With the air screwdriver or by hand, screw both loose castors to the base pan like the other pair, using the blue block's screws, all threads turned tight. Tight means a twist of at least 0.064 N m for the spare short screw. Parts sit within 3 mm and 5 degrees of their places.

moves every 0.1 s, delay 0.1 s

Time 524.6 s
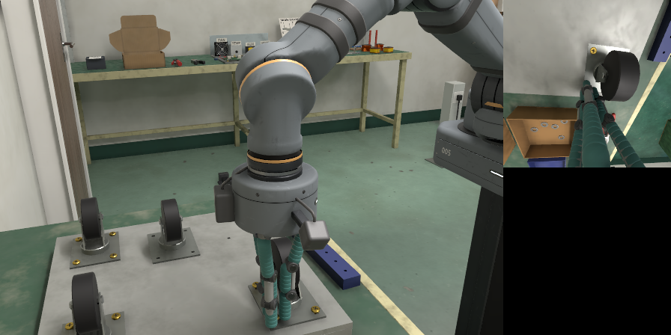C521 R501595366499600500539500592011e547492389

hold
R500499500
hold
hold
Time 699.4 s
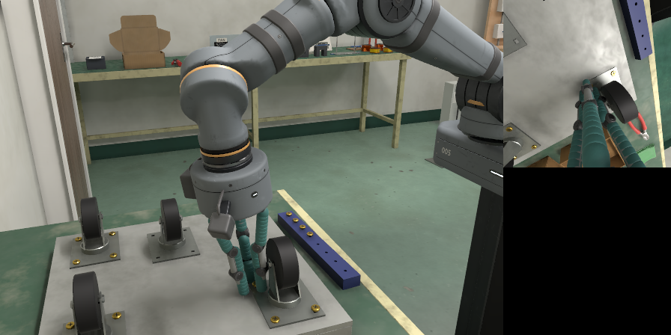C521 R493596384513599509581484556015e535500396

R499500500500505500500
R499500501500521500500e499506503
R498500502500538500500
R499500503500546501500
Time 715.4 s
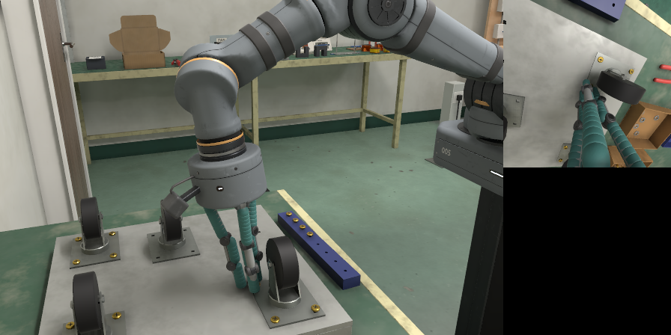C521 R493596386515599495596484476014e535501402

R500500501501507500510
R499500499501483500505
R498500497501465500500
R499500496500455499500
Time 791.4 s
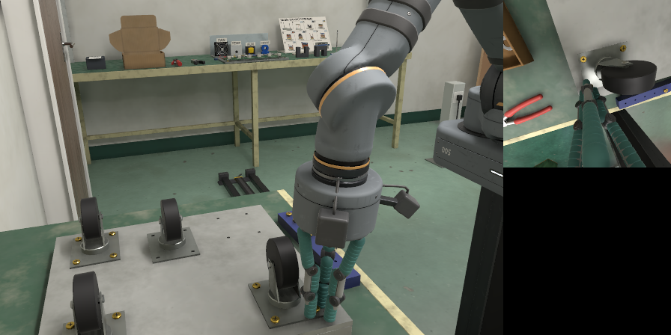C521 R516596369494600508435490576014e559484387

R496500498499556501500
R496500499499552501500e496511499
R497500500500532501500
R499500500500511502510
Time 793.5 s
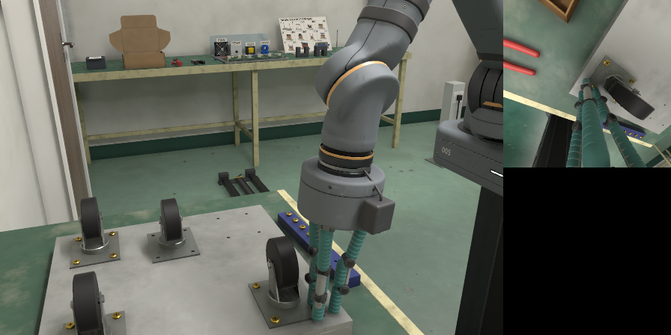C521 R517596371490600498402490483019e558479393

R500500501500489499481
R500500500500500499500
R500500499500503500500
R500500500
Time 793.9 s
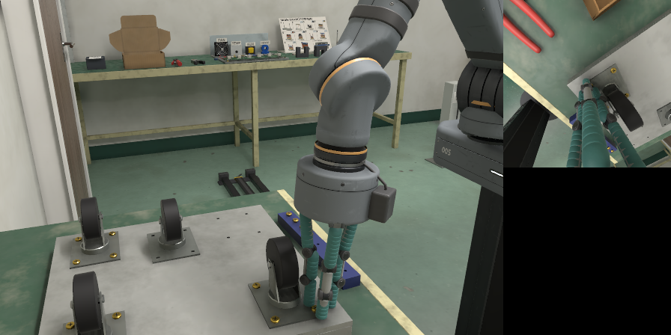C521 R517596371492600496411491456016e556478395

R500500500500506500500
R501500498500525500500
R501500497500545500500e510507488
R500500496500554500500
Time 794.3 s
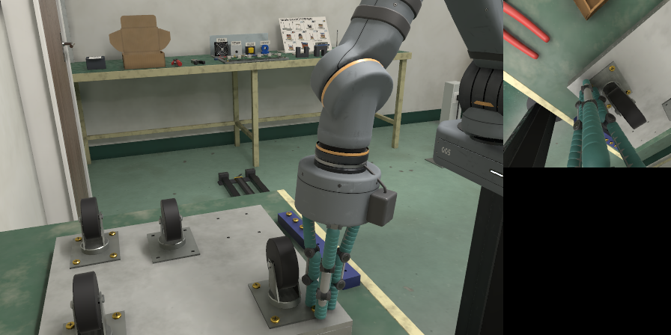C521 R517596371491600497404490472015e557478393

R499500496500556500500
R498500496499556500500
R498500496499556501500
R497500497499556501500
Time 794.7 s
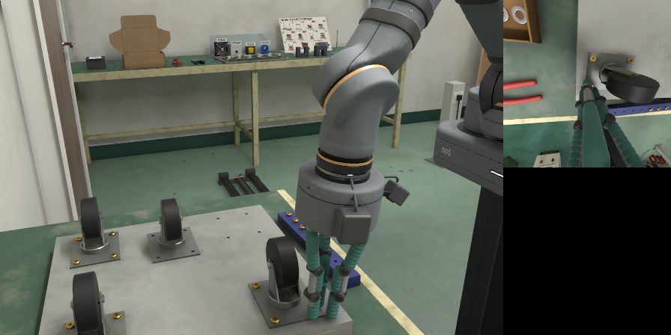C521 R517596369493600506415491552014e559483388

R496500497499556501500
R496500498500556501500
R496500499500552501500
R497500499500532501500
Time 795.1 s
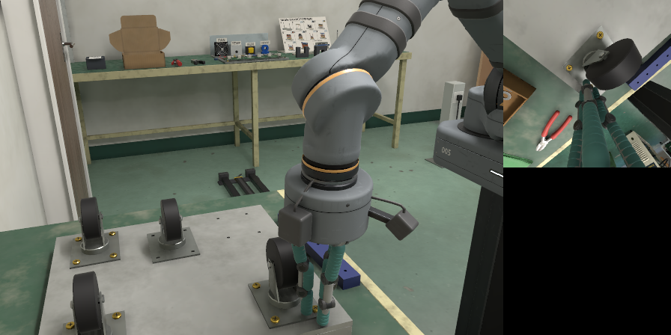C521 R515596368499600510483490598014e556488386

R499500499500511501510
R499500499500502501505
hold
hold
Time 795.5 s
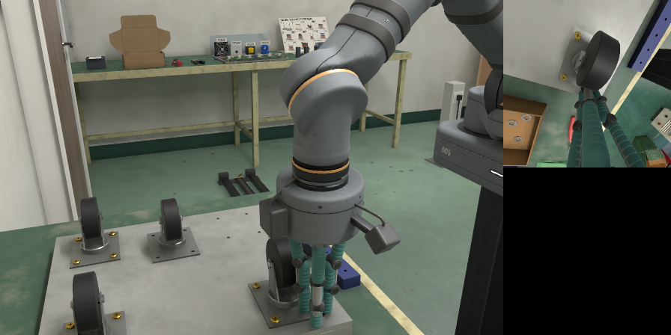C521 R515596368502600510512490599020e555489385

hold
hold
R503500500500476500500
R504500500499452500500
R505500500499444500500
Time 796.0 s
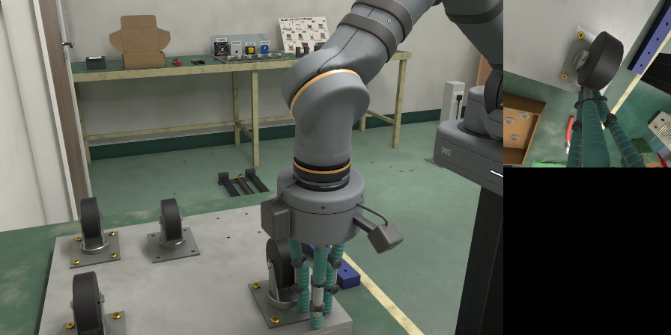C521 R515596368500600510498490599020e556488385

R505500502500443500500e510490504
R504500503500443500500
R503500504500443500500
R501500505500443500500
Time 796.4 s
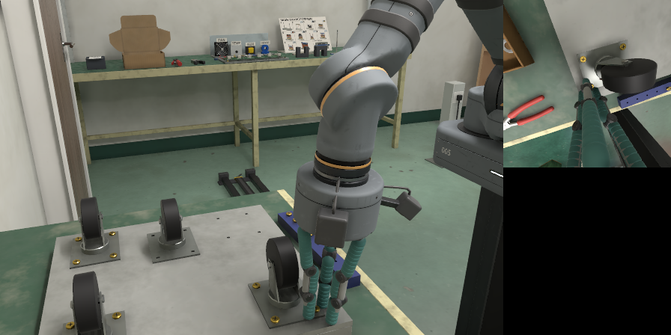C521 R517596369492600506423491563019e560483388

R500500505500444500500
R499500505500444499500
R499500504500447499500
R499500503500468500500
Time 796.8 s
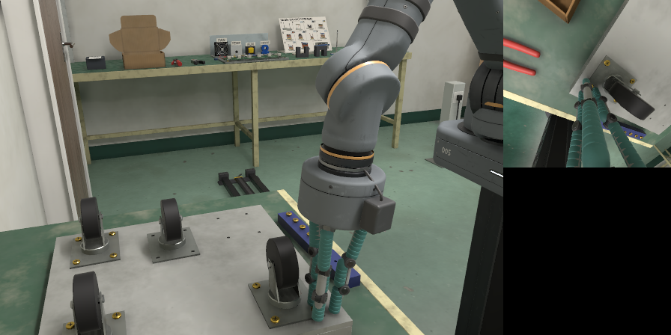C521 R517596371490600498402490483019e558479393

R500500501500489500481
R501500499500500500500
hold
R500500500500502500500
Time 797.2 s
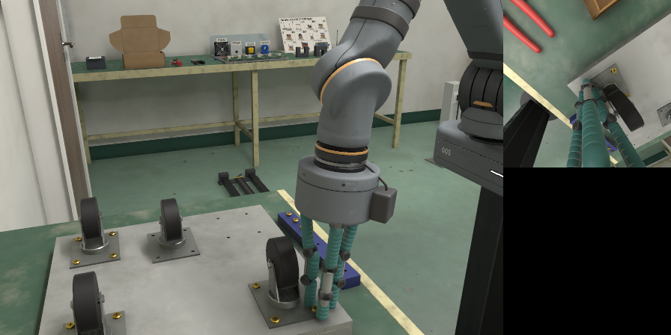C521 R517596371491600496411490456016e556478395

R500500499500506500500
R500500498500525500500
R500500496500545500500
R500500496500555500500
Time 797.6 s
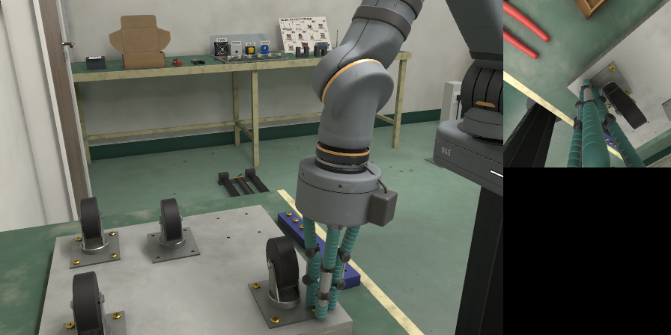C521 R517596371491600497405490472014e557479393

R499500496499556500500
R498500496499556500500
R497500496499556501500e502511491
R496500497499556501500e500512493
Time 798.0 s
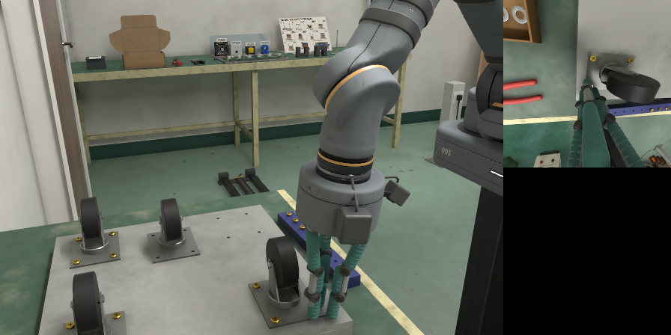C521 R517596369492600506415491552014e559482388

R496500498500556501500
R495500499500556501500
R496500499500552501500
R497500500500532501500
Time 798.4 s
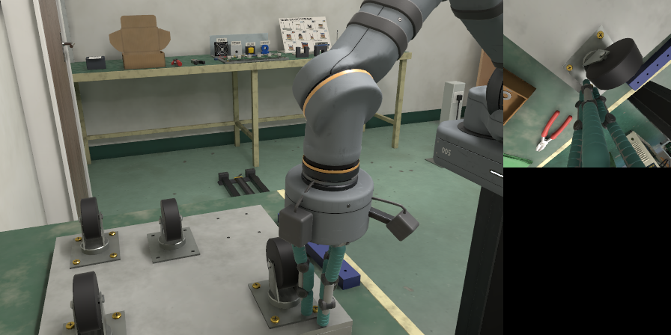C521 R515596368499600510483490598014e557488386

R499499500500512501510
R499499500500502501505
hold
hold
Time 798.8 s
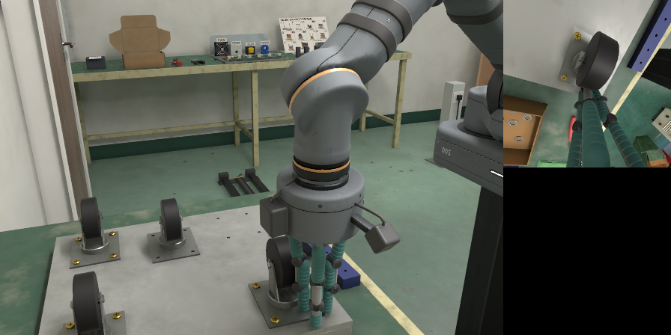C521 R514596368501600509512490599020e556489386

hold
hold
R503501499500476500500
R505501499500452500500
R505500501500444500500
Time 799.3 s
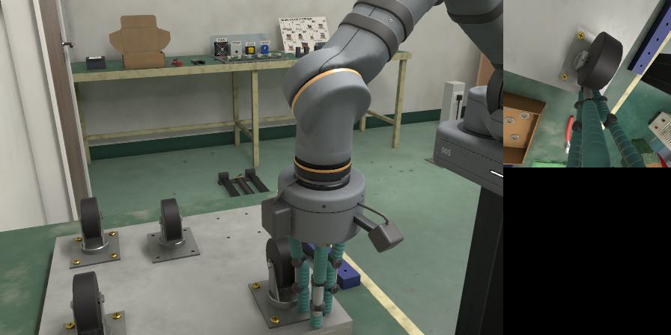C521 R515596368499600510497490600020e556488385

R504500502500444499500
R503500503500443499500
R503500504500443500500
R502500505500444500500
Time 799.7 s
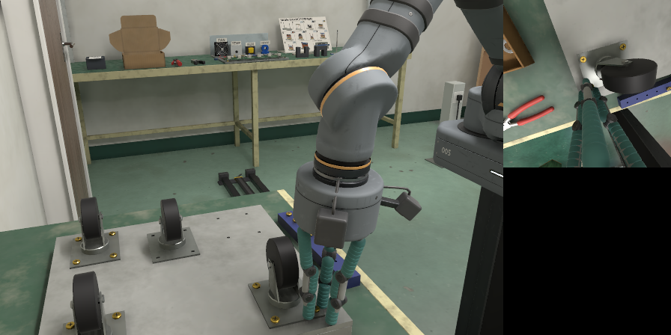C521 R517596369493600506423490563019e559483388

R501500505500443500500
R499500505500443499500e495494512
R498500505500448499500
R499500503500468500500
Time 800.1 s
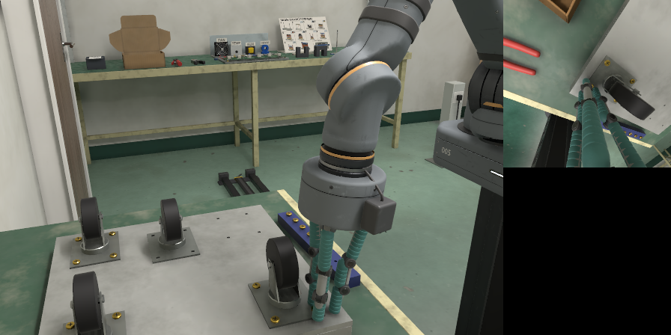C521 R517596371490600498402490482019e558479392

R499500501500489500481
R500500499500500500500
hold
R500500500500502500500
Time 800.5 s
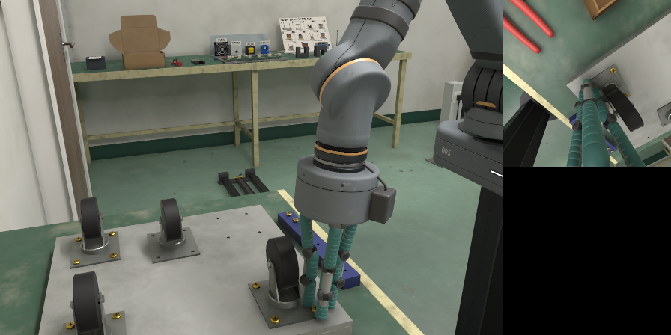C521 R517596371491600496411490456016e557478394

R501500500500506500500
R501500498500525500500
R501500497500545499500
R501500496500554499500
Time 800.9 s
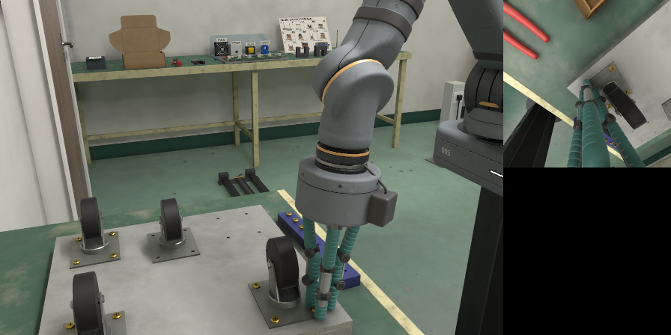C521 R517596371491599496407490464015e558479393

R500500496500556500500
R499500496499556501500
R498500496499556501500
R497500497499557501500
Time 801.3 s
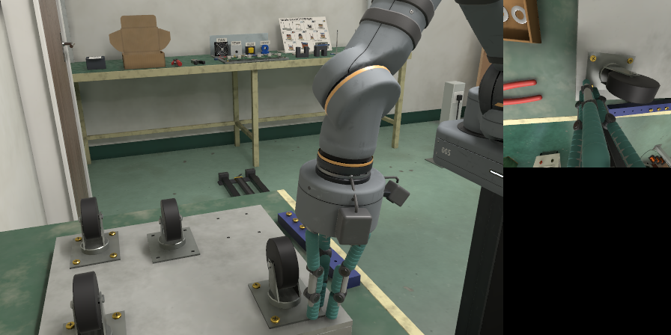C521 R517596370492600505410490542015e559483388

R496500497499557501500
R496500498499556501500
R496500499500552501500
R497500499500533500500
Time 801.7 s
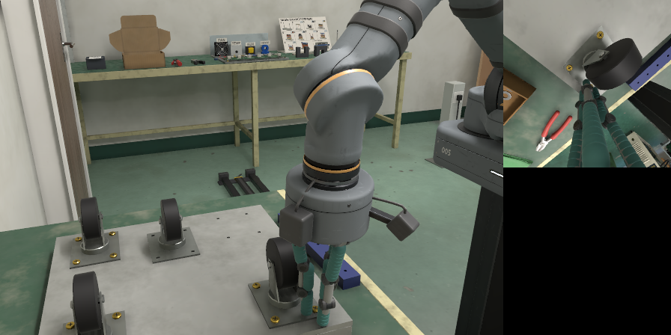C521 R515596368499600510482490598015e557487386

R499500499500512500510
R499500499500502501505
hold
R500500501
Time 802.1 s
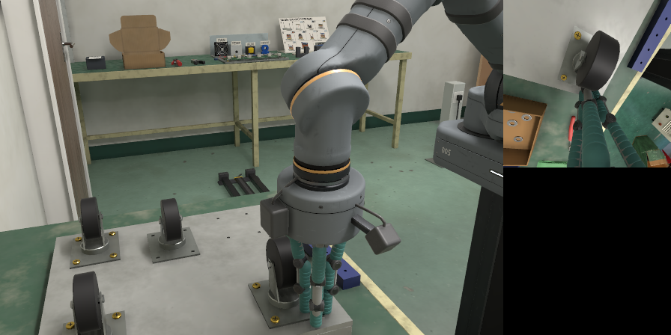C521 R515596368501600509512490599019e555489385

hold
hold
hold
R502500499500480499500
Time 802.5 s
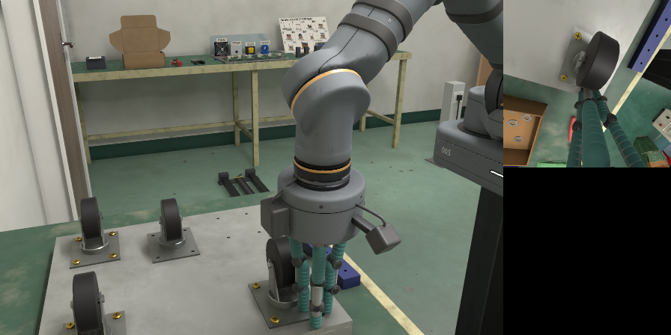C521 R515596368501600510512490599020e556489386

R504500499500460499500e508496499
R504500500500454500500
R505500500500454500500
R503500502500453500500
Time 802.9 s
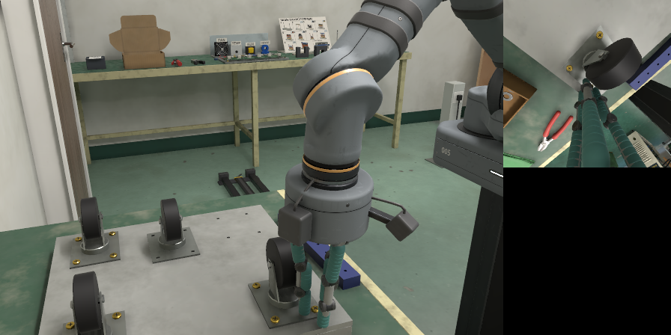C521 R516596368497600509466491593020e558487386

R502500503500453500500
R502500504500454500500
R502500504500454499500
R501500504500454499500
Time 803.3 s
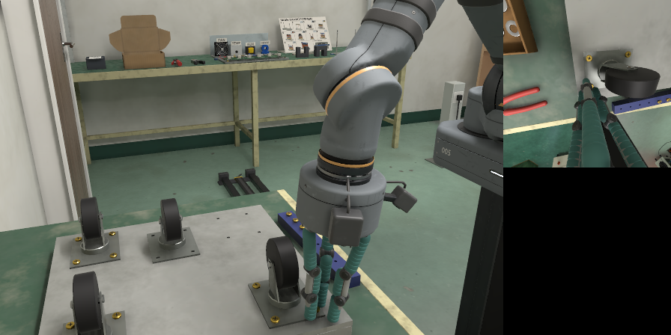C521 R517596369491599505413490548020e560482388

R500500504500457500500
R500500502500473500500
R500500500500492500480
R500500500
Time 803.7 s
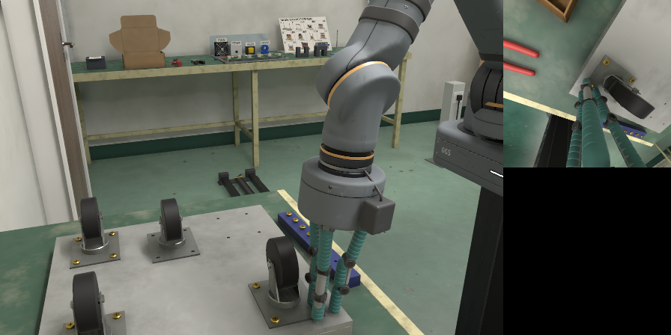C521 R517596371490599499401490492020e559479392

R500500500500502499500
R500500500500503499500
R500500500500505500500
R500500498500520501500
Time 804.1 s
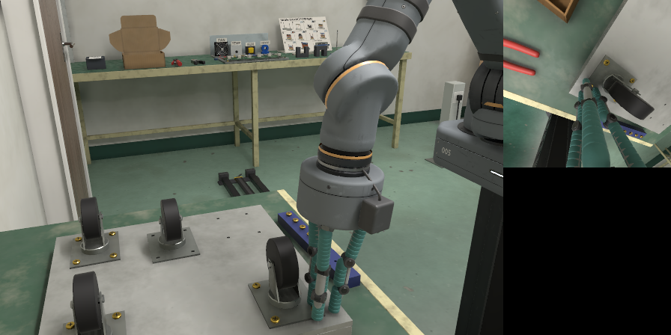C521 R517596371491600499401491495020e558480392

R500500497500537500500
R499500497500545500500
R497500497500546500500
R496500498500545500500
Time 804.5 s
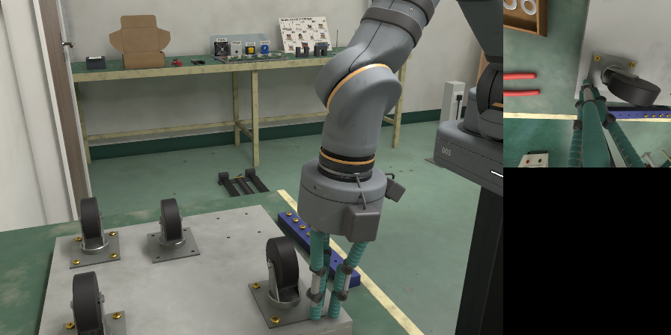C521 R517596370491600503406491532015e559482389

R496500498499545501500
R495500499499546502500e499510495
R495500500500546501500
R495500501500546501500
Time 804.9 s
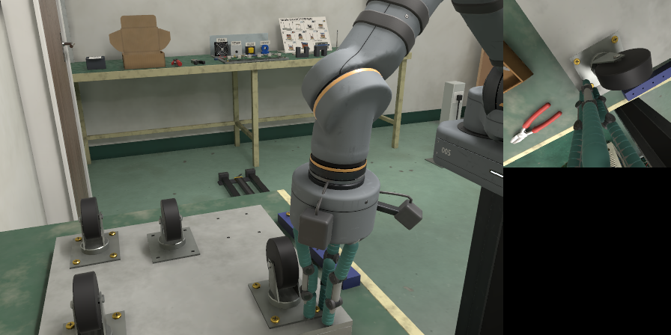C521 R516596368496600509455491589014e558486386

R496500501500543501500
R497500502500527501500
R499500502500510501510
R500500502500502501505
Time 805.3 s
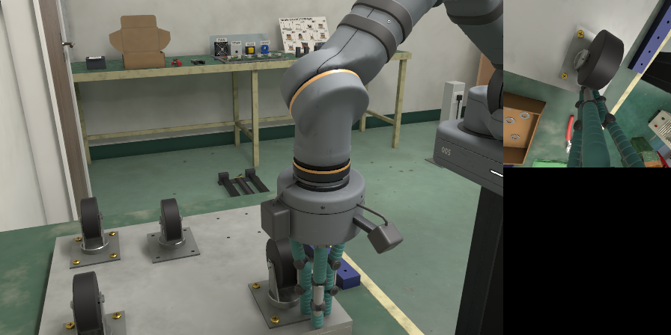C521 R515596368502600509510491599014e556489385

hold
R500500500
hold
hold
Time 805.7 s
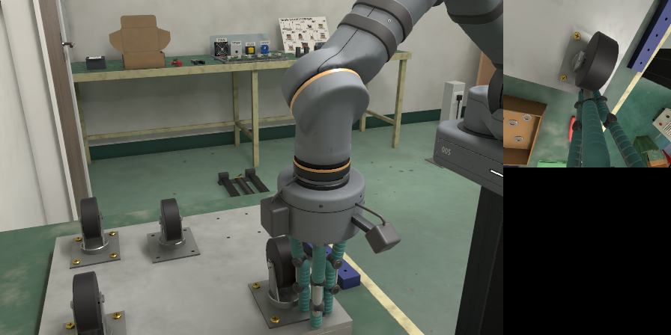C521 R515596368501600509512491599019e556489386

hold
R501500499500480500500
R503500499500461500500
R505500500500454500500
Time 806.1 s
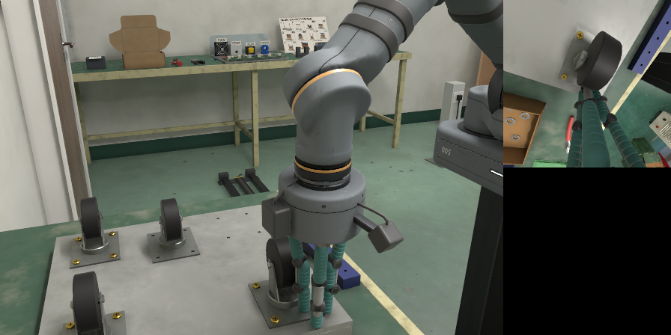C521 R515596368500600509500491600019e556488385

R504500501500454500500
R503500502500454500500
R503500503500454499500
R502500504500455499500
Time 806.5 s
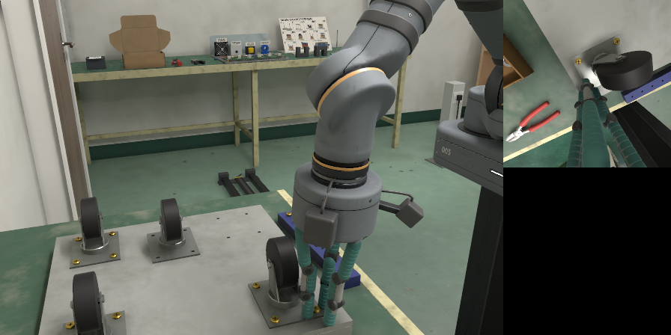C521 R517596368493600507436490576019e559484387

R501500504500455500500
R501500504500454500500
R501500503500457500500e499496508
R500500502500474500500
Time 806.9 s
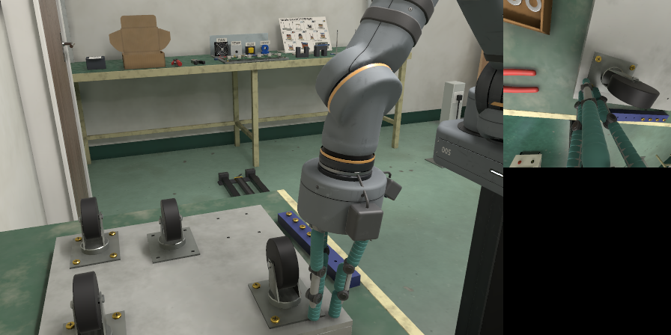C521 R517596370490600501402490517019e559480390

R500500500500492500481
hold
R500500500501502499500
R500500500500503500500
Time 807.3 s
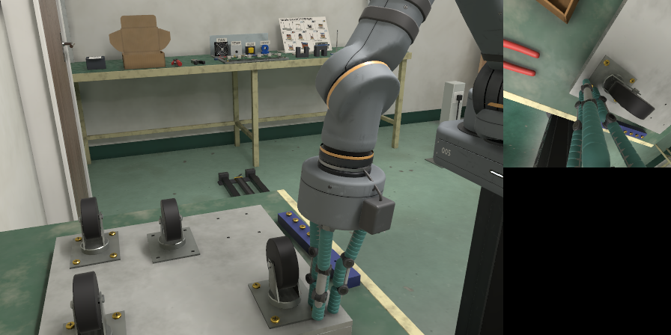C521 R517596371490599499401490494016e559480392

R500500500500507500500
R500500498500525500500
R499500496500545500500
R498500496500555500500
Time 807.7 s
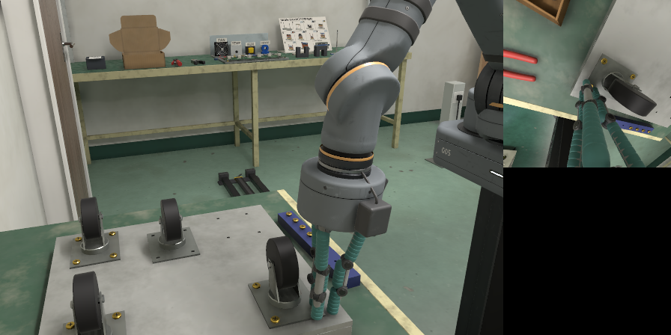C521 R517596370491600502401490513014e560481390

R497500496499556501500
R497500497499556501500
R496500497499556501500
R496500498500557501500
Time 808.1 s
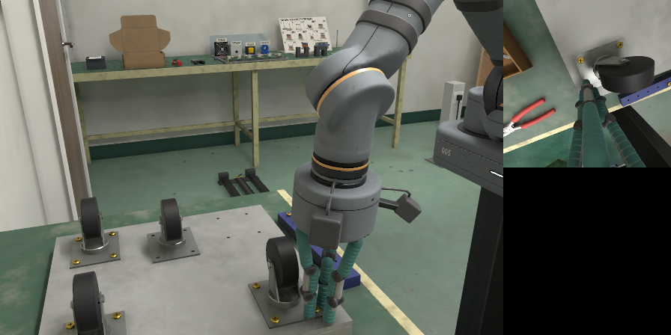C521 R516596369495600509443490582014e558485386

R496500499500553501500
R497500500500533501500
R499500500500512501510
R499500500500502501505
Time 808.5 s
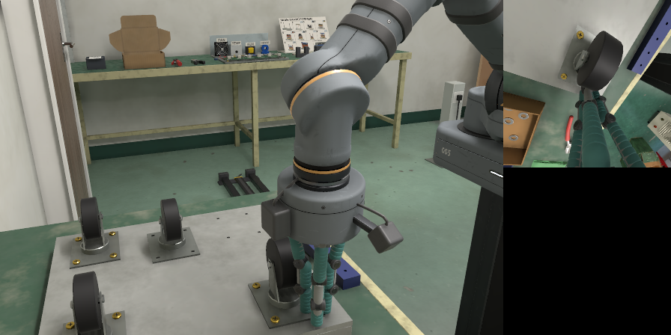C521 R515596368502600510510490599014e555489386

hold
R500500500
hold
hold
R502500500500476500500
